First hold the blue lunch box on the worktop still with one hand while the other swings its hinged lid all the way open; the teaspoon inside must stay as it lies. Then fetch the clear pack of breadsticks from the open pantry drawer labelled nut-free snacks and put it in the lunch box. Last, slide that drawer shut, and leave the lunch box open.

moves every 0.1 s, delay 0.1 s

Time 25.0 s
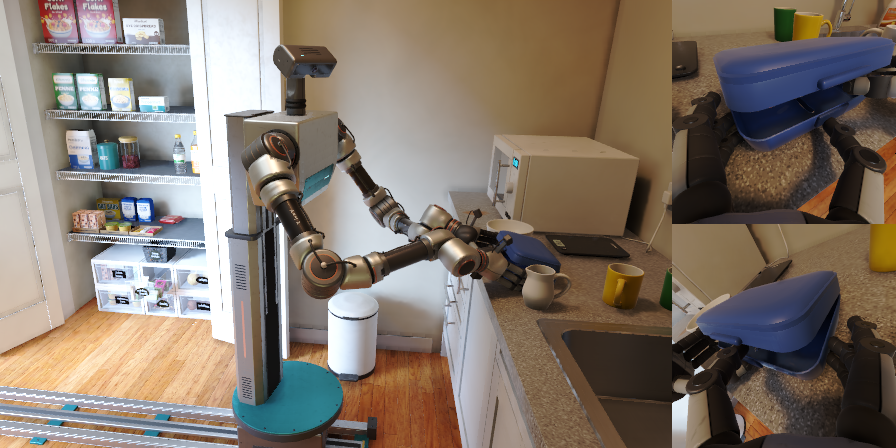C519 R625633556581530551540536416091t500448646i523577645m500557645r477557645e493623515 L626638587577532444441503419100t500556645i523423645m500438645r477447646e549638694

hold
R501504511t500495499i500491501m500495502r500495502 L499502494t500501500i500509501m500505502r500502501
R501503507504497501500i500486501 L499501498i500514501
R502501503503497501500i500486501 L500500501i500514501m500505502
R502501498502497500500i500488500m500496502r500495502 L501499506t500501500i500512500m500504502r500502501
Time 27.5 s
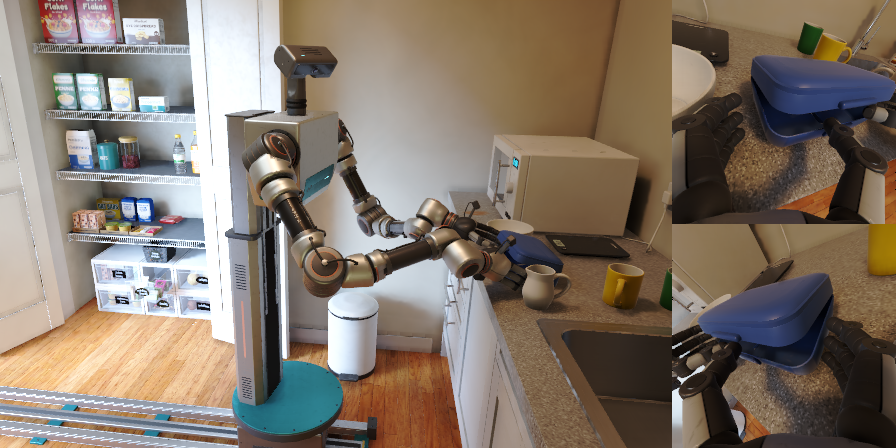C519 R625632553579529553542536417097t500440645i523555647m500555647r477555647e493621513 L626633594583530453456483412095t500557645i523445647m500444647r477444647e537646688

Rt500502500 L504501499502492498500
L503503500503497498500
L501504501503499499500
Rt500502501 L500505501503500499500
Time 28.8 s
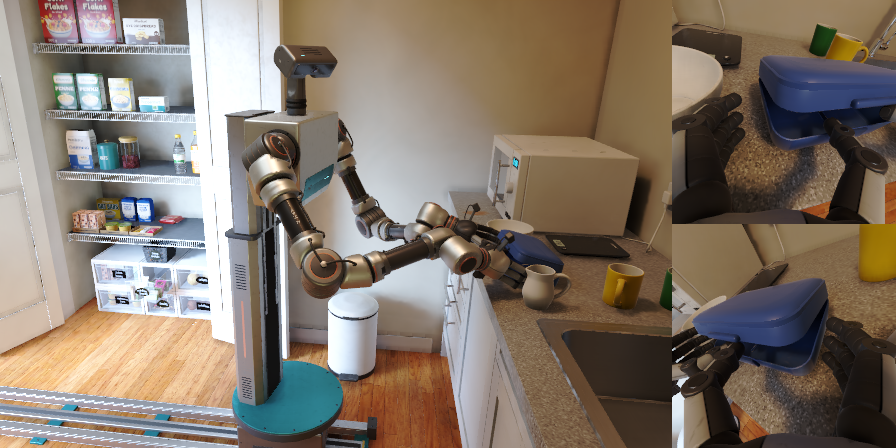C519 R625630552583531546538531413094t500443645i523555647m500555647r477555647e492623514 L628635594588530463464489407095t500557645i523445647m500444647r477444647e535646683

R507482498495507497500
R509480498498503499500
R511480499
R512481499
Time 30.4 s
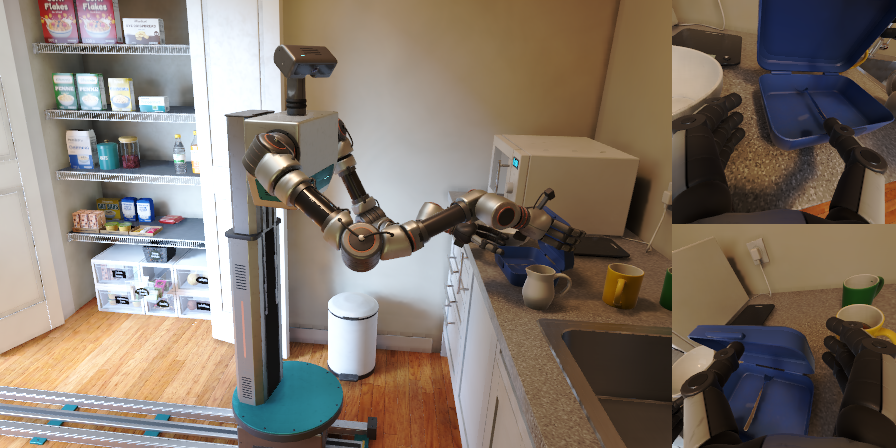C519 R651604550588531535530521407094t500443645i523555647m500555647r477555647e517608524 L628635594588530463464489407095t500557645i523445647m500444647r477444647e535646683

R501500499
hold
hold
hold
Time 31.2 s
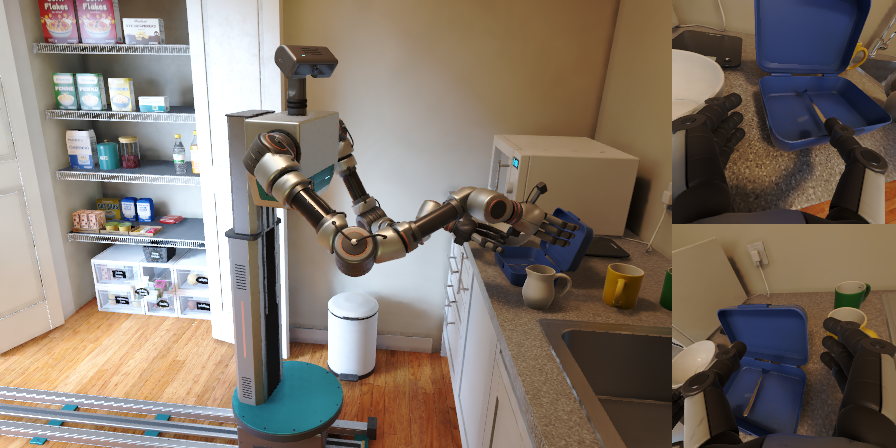C519 R642599546589531533530515406085t500448645i523550647m500551647r477550647e512610519 L627632595588531463464489407096t500558645i523445647m500444647r477444647e535646683

R455501471496499499500t500507500i500488500m500489500r500489500e456504468 L486479506502500499500t500499500e502499504
R456503470497500499500t500505500i500488500m500489500r500489500e455501469 L478473509503501499500e499501505
R456503470497499499500t500505500i500488500m500489500r500488500 L472470510503502499500e498502504
R455503469496499499500t500507500i500488500m500488500r500488500 L470469510503502499500e498502502
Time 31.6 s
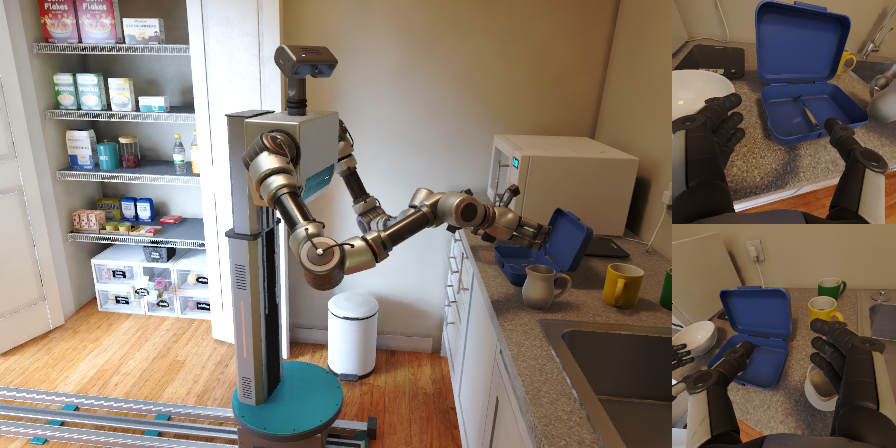C519 R622600533590531531530509405065t500456645i523536647m500538647r477538647e493612505 L620622597587531462463492407095t500557645i523445647m500444647r477444647e536645684

R455504469496500499500t500509500i500488500m500488500r500487500 L471469511503501499500e499500500
R456504470497499499500t500512500i500488500m500487500r500487500 L471470511504501499500e500499498
R457503469497499499500t500512500i500495500m500488500r500492500 L471470510504502498500e501499495
R459503471497500499500t500512500i500495500m500494500r500494500 L474471509e501499493
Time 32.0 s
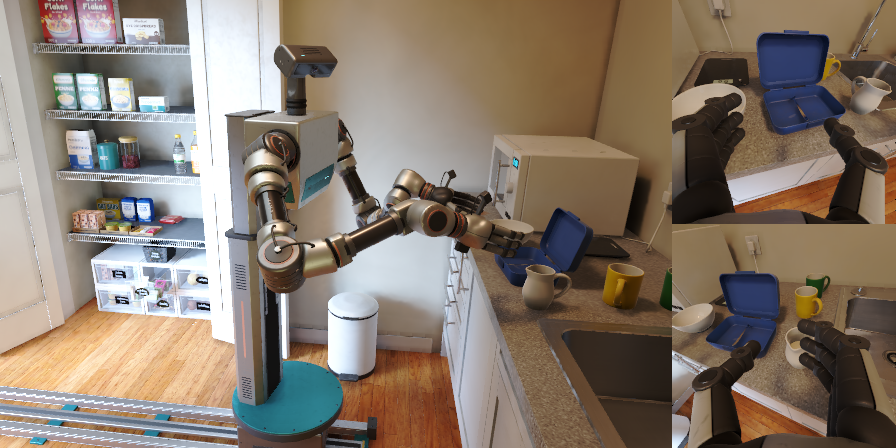C519 R602601519590531530530503405042t500465645i523523647m500525647r477523647e471608494 L607609602587531462460498408095t500557645i523445647m500444647r477444647e535646685

R475502483t500513500i500496500m500495500r500496500 L484482506502500500500
R492500495t500504499i500497499m500496499r500496499 L494494502501500500500
R501501500t500514495i500490497m500490497r500491497
Rt500504500i500499500m500499500r500499500
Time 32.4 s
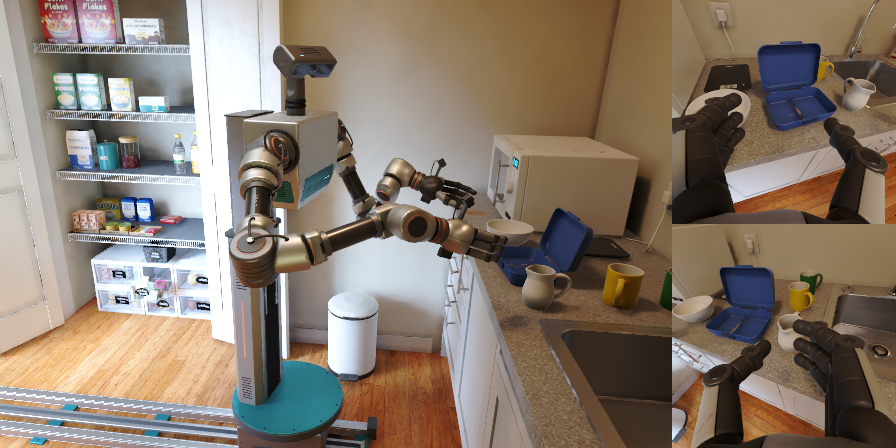C519 R593601513591531529530501405025t500476645i523518646m500518647r477518647e457602489 L601602604587531461459500409095t500557645i523445647m500444647r477444647e536645683

Rt500509498i500497499m500497499r500496499
Rt500515495i500494498m500494498r500494498
R499500499t500499500i500501500m500502500r500502500
R499501499t500496502i500504501m500504501r500504501 L500500499
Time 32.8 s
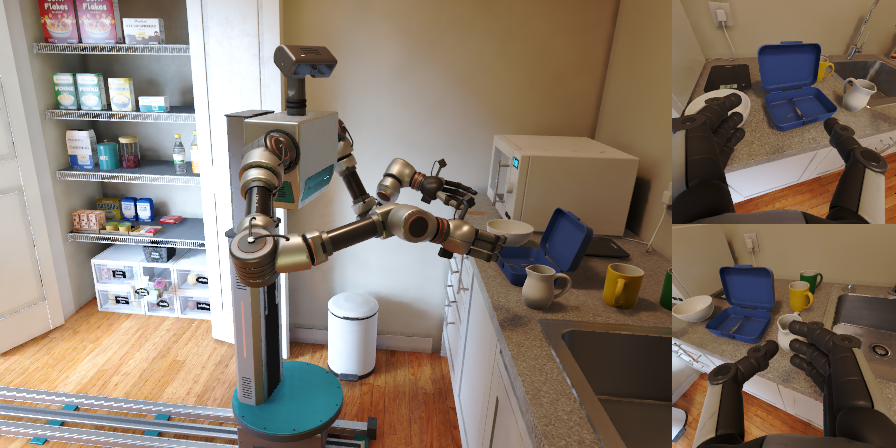C519 R593601513590531529530501405007t500487642i523513645m500512645r477512645e457602489 L601602604587531461459500409095t500557645i523445647m500444647r477444647e536645683

Ri500506502r500506502
hold
hold
Lt500499500i500519500m500517500r500518500
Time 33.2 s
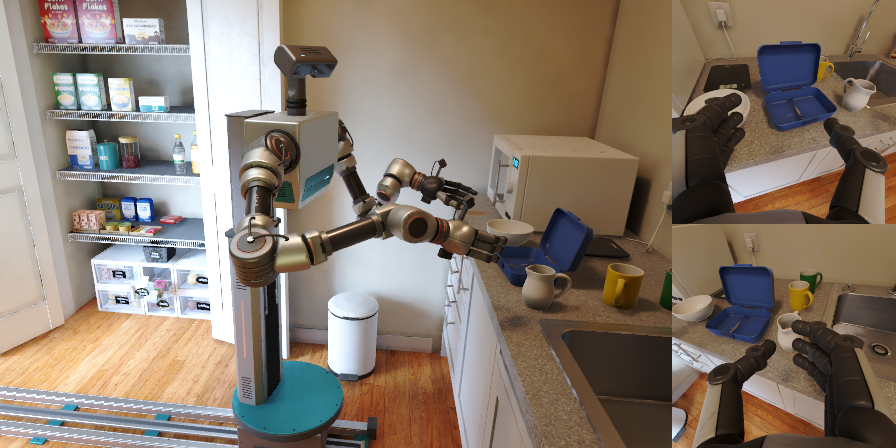C519 R593602513590531529530501405018t500481644i523518646m500517646r477517647e457602489 L601602604587531461459500409095t500557645i523445647m500444647r477444647e536645682

Li500519501m500520501r500520501
Li500520500m500520500r500520500
Li500517499m500519498r500520498
Li500516499m500518498r500519497
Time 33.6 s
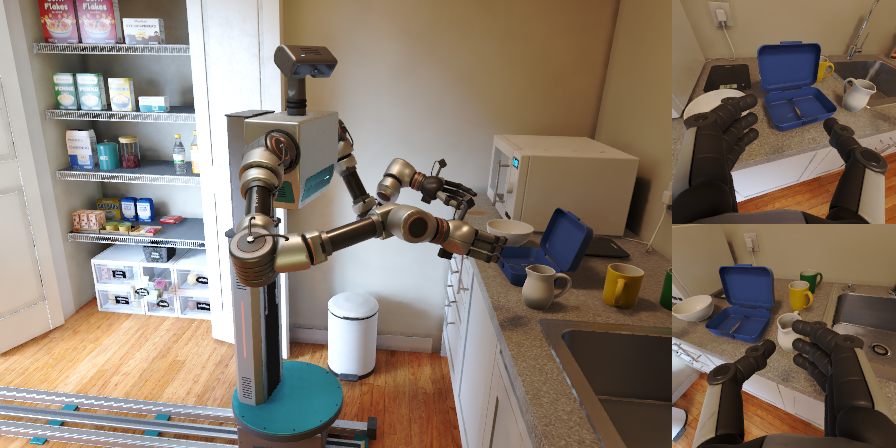C519 R593602513590531529530501405019t500481645i523518646m500517646r477517647e457602489 L601602604587531461459500409076t500557645i523464647m500463647r477464647e536645682

Li500515499m500516498r500519496
Li500514498m500514498r500518494
Li500514498m500514498r500518493
Li500514497m500514497r500517492
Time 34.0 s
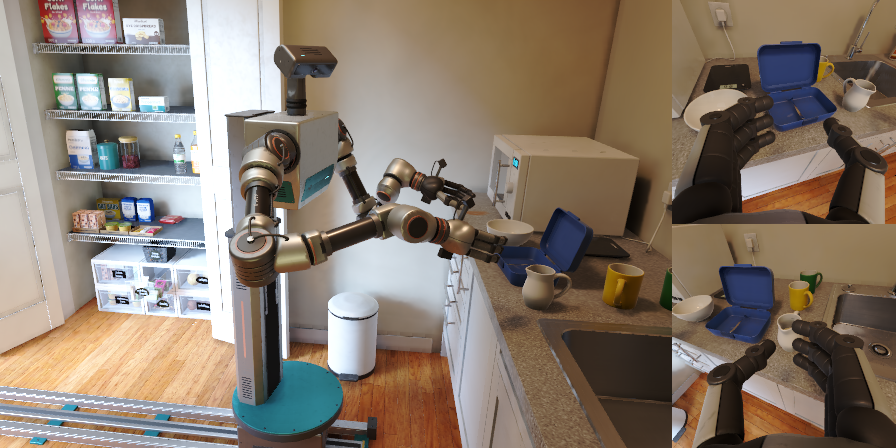C519 R593602513590531529530501405019t500481645i523518646m500517646r477517647e457602489 L601602604587531461459500409057t500557645i523481646m500482645r477486642e536645682

Li500513497m500513497r500516491
Li500512497m500513496r500515490
Lr500515489
Lr500514488
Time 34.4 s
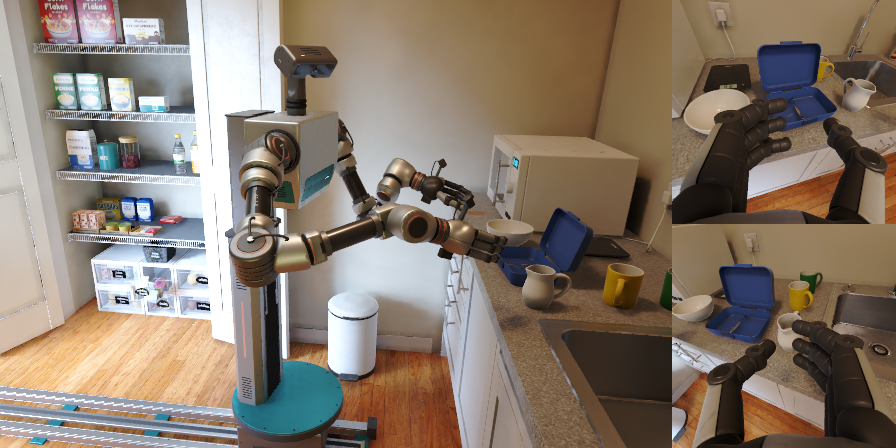C519 R593602513590531529530501405019t500481645i523518646m500517646r477517647e457602489 L601602604587531461459500409042t500557645i523496642m500497641r477505631e536645682

Lr500513487
L500500501m500501500r500511487
L501500501r500507489
Lr500504491
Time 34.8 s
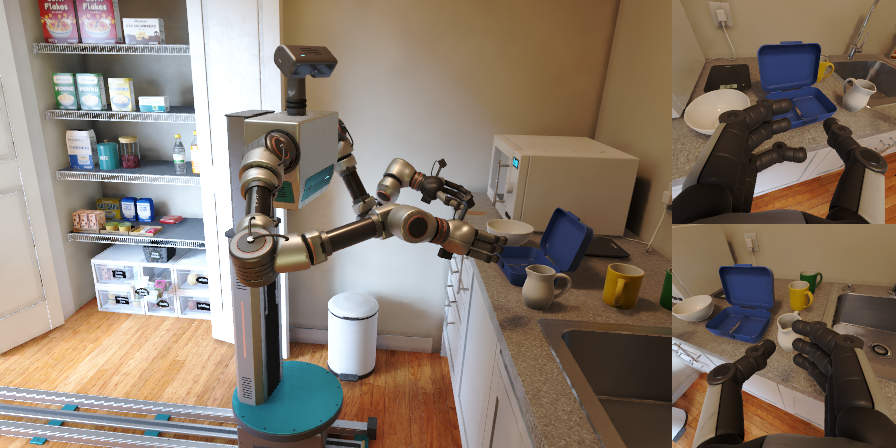C519 R593602513590531529530501405019t500481645i523518646m500517646r477517647e457602489 L601602604587531461459500409038t500557645i523499642m500501640r477520617e536645682

Lr500502493
Lr500501493
Lr500500493
Lr500500494 B499500500
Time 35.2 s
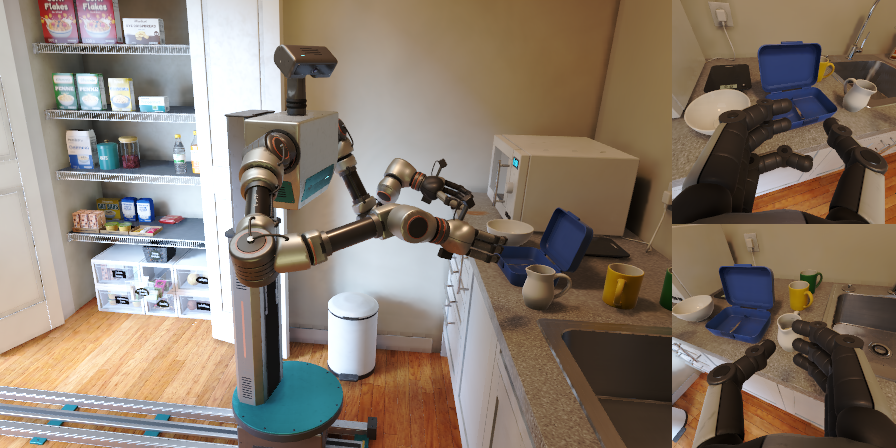C519 R593602513590531529530501405019t500481645i523518646m500517646r477517647e457602489 L601602604587531461459500409038t500557645i523499642m500501640r477523607e536645682

Lr500500494 B494499500
Lr500499494 B488497500
Lr500499495 B482496499
L497499500 B476495499
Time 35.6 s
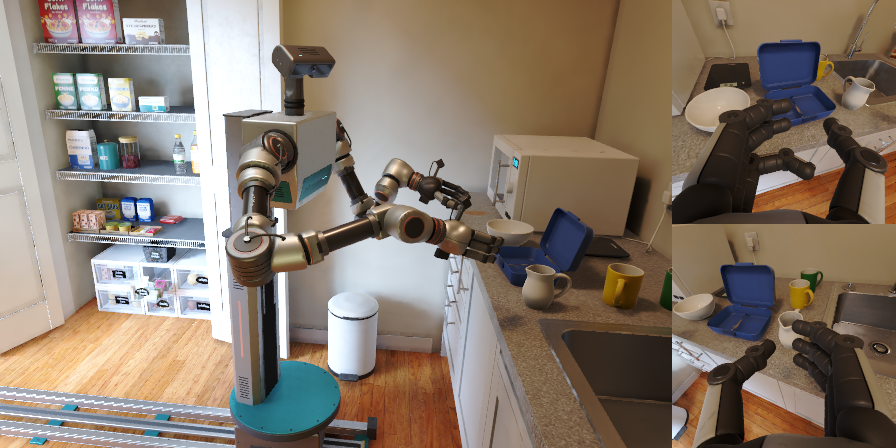C519 R590602513590531529530501405019t500481645i523518646m500517646r477517647e454602489 L598603605587531461459500409038t500557645i523499642m500501640r477522600e533645683

B470494499
B464493499
B459491499
B454490499
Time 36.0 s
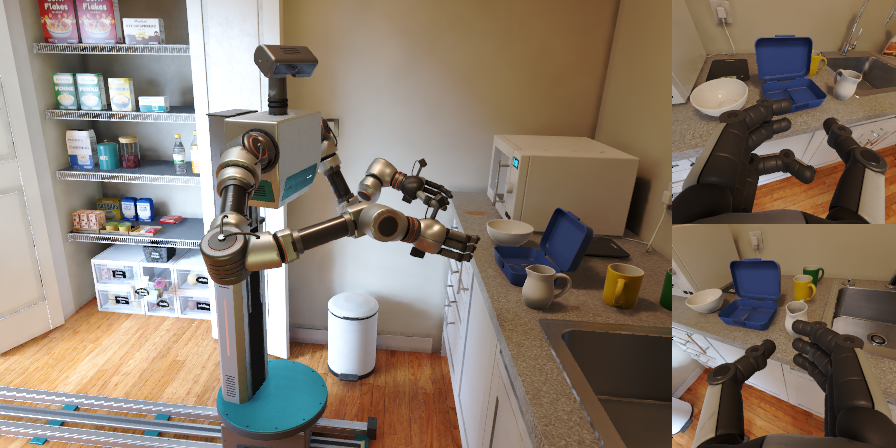C519 R575602515591531529530501405019t500481645i523518646m500517646r477517647e441602491 L583603606587531461459500409038t500557645i523499642m500501640r477522598e520645684

B450489498
B446488498
B442488498
B438487498
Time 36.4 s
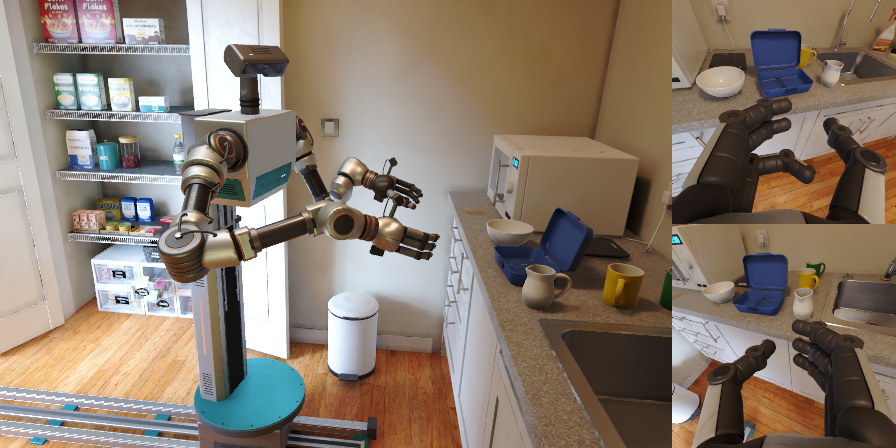C519 R551602516591531528529501404019t500481645i523518646m500517646r477517647e418602493 L560603608587531461459500409038t500557645i523499642m500501640r477522598e498645686

B436486498
B434485498
B432485498
B430485498
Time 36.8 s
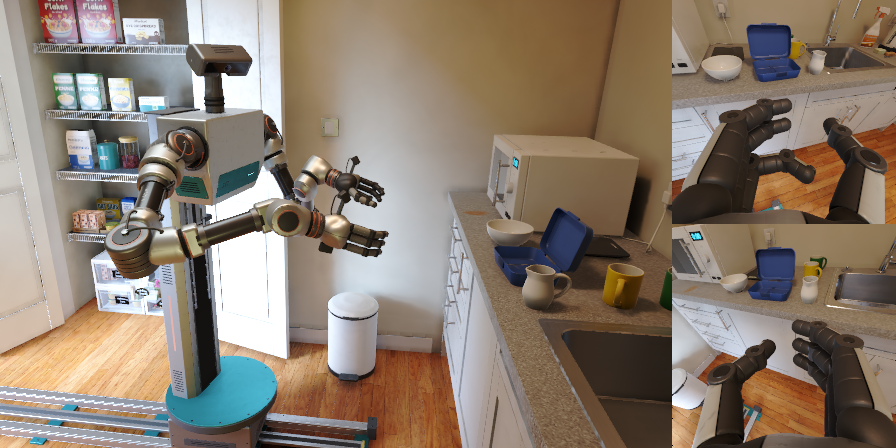C519 R521602519591531528529501404019t500481645i523518646m500517646r477517647e388602497 L530602610586531460458500409038t500557645i523499642m500501640r477522598e470645689

B430484498
B430484497
B431485497
B432485498
